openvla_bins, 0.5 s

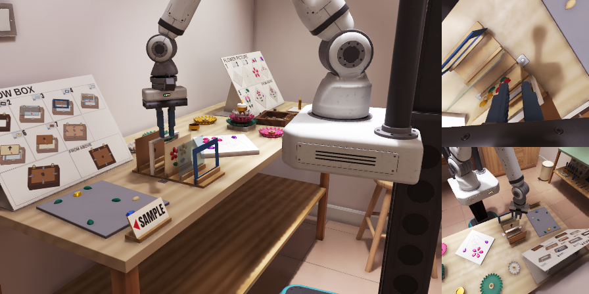R -147 -40 1104, 1 95 31, -92 13 -36, 16. Base. Camera 1200, 0 -95 -31

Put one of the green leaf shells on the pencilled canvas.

82 154 48 128 126 128 37 128 128 128
